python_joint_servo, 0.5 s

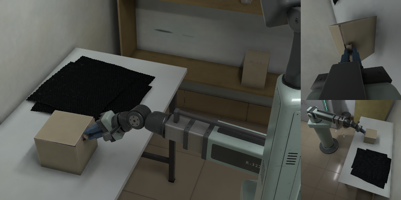R joints -69 91 45 49 14 -34 73, 301 735 890, 17 83 -53, -11 -52 -85, 13. Camera -826 400 1922, 79 9 -61, 9 -100 -2
arm.servo_j([-1.204, 1.581, 0.045, 0.049, 0.249, -0.593, 1.281])
arm.gripper.move(0.013)

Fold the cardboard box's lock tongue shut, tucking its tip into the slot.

arm.servo_j([-1.204, 1.598, 0.048, 0.053, 0.220, -0.648, 1.304])
arm.gripper.move(0.012)
